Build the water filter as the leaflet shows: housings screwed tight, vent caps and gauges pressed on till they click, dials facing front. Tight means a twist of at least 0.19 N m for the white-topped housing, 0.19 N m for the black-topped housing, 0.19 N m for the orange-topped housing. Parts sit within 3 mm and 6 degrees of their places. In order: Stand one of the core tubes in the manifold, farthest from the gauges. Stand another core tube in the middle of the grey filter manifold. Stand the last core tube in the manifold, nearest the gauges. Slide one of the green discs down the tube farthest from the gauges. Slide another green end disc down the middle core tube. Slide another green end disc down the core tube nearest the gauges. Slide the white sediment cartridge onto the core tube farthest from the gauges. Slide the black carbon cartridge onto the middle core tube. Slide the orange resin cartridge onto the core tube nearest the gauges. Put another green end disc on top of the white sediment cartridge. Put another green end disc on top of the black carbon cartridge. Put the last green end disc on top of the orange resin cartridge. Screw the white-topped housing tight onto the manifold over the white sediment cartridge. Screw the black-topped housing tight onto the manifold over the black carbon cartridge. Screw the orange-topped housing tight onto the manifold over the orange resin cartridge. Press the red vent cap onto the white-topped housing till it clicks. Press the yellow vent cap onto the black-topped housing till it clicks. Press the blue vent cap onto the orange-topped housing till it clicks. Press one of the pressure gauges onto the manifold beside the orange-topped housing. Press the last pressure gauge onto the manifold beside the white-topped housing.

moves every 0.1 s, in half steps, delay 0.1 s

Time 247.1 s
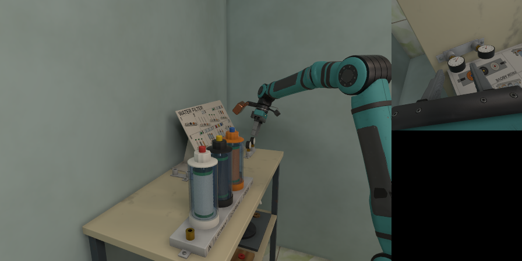C512 R573582568467592481458467416053

R486542485
R489534488
R492520491
R497508495500500500460
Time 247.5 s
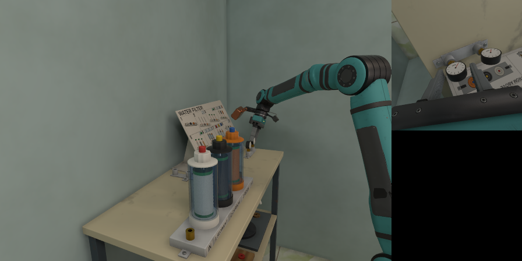C512 R571589567467592481457467416053

R499500498502500501460
R501498498502500501460
R499498498500500500490
R499494498500500500490
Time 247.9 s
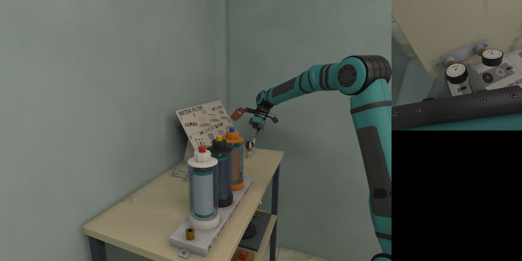C512 R571589566467592481458467416039

R499478498500500500490
R499458496
R500426492
R495402482
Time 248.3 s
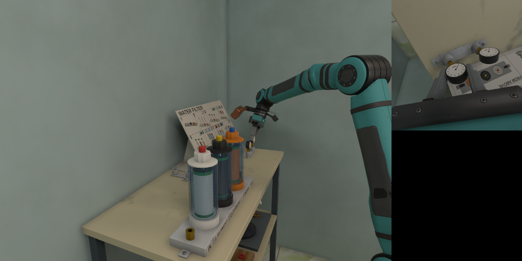C512 R570586566467592481458467416039

R485390452
R472392417
R460414380
R454436357
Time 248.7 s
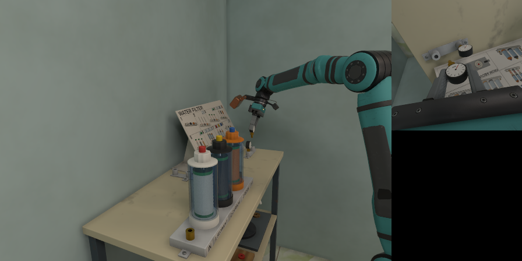C512 R568570558467592481457468416039

R448464343
R447480339
R446494336
R447500334
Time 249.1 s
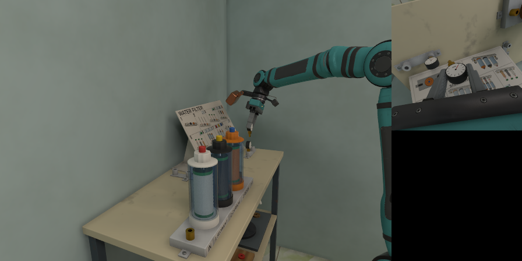C512 R559564533467593481457468415039

R447504334
R445504334
R445504334
R445506334
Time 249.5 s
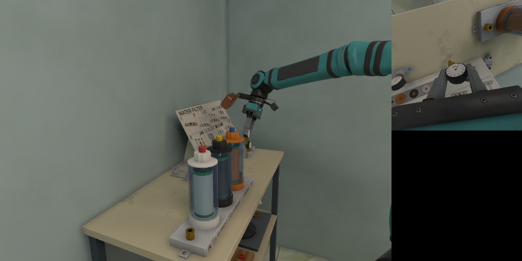C512 R549565503467593481457468415039

R446508336
R448516343
R454536367
R459556398
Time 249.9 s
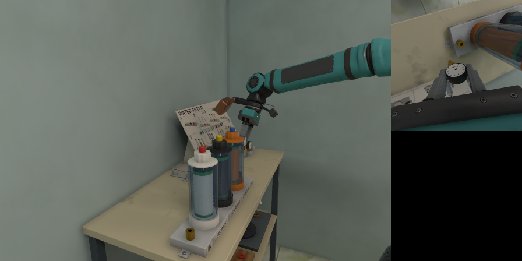C512 R542567481467593482457468415039

R471560435
R481552465
R492532485
hold
